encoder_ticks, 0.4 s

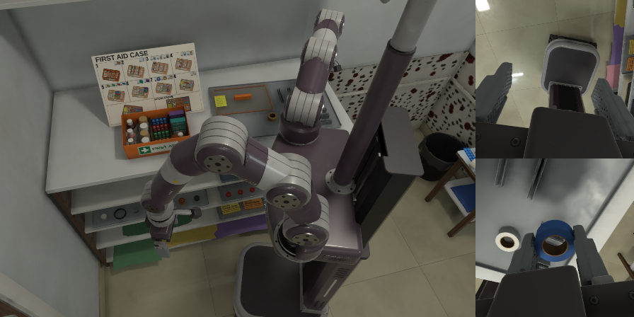R joints 103 53 24 61 0 42 -63, -54 -673 117, 0 0 -100, -64 -77 0, 43. L joints -1 23 20 108 0 29 2, 418 178 213, 0 0 -100, 0 -100 0, 94. Torso joints 816. Base. Camera 195 597 1168, 5 -60 -80, -99 -10 2
3223,2647,2317,2747,2047,2529,1328,43,2032,2315,2276,3273,2047,2377,2065,94,816,0,0,2048

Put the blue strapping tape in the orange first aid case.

3108,2474,2415,2939,2048,2425,1314,32,2032,2315,2275,3273,2047,2377,2065,94,816,0,0,2048
